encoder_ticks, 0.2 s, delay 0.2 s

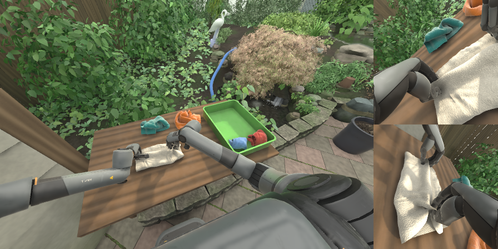R joints 17 28 -34 97 46 -57 -20, 549 -89 23, 2 3 -100, 58 82 3, 1, tips 19 41 122, 25 60 125, 6 57 124, -13 55 121. L joints 60 53 -102 103 13 -50 103, 554 117 22, 2 0 -100, -100 6 -2, 6, tips 17 -37 123, 25 -59 125, 6 -60 125, -14 -59 121. Torso joints 707. Base. Camera 123 -27 681, 64 -23 -73, -33 -94 0
2240,2372,1663,3150,2568,1400,1819,1,19,41,122,25,60,125,6,57,124,-13,55,121,2731,2651,884,3219,2193,1484,3223,6,17,-37,123,25,-59,125,6,-60,125,-14,-59,121,707,0,0,2048

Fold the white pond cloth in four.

2243,2367,1660,3141,2560,1397,1828,20,16,27,124,25,63,125,6,62,124,-14,62,121,2735,2643,885,3201,2210,1494,3211,22,17,-25,124,25,-63,125,6,-63,125,-14,-63,121,706,0,0,2048
